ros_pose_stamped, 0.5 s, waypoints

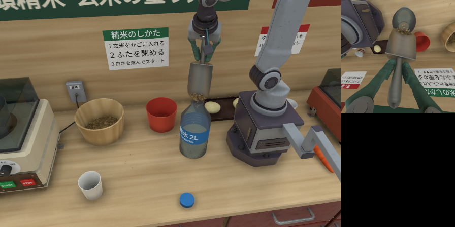R 249 -46 412, -12 -31 -94, 92 -38 0, 15. Camera 453 634 800, -11 -73 -67, -99 14 1
pose: {position: {x: 0.2487, y: -0.0461, z: 0.4120}, orientation: {x: 0.819, y: 0.548, z: -0.141, w: 0.097}}
gripper: {position: 0.0148}

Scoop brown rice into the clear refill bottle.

pose: {position: {x: 0.2530, y: -0.0333, z: 0.4134}, orientation: {x: 0.809, y: 0.546, z: -0.178, w: 0.125}}
gripper: {position: 0.0014}
